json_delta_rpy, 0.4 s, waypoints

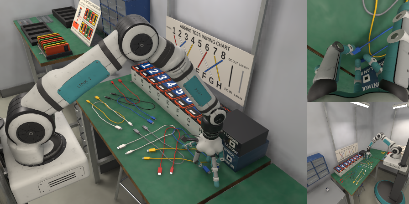R 616 -114 33, 0 0 -100, 100 -6 0, 33, tips 0 -24 147, 111 -36 131, 14 19 146, -14 20 146, -111 -36 131. Base. Camera 50 -676 861, 41 71 -57, 86 -51 -1

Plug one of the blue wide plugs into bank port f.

{"arm": {"position": {"x": 0.5, "y": 4.7, "z": -16.0}, "rotation": {"roll": 0.4, "pitch": -0.2, "yaw": -1.2}, "thumb": {"thumb_x": 0.0, "thumb_y": 0.0, "thumb_z": 0.2}, "index": {"index_x": 2.3, "index_y": -0.8, "index_z": -2.4}, "middle": {"middle_x": 0.3, "middle_y": 0.2, "middle_z": 0.1}, "ring": {"ring_x": -0.3, "ring_y": 0.2, "ring_z": 0.1}, "little": {"little_x": -2.3, "little_y": -0.8, "little_z": -2.4}}, "base": {"forward": -0.2, "left": 0.2, "turn_left": 0.0}}
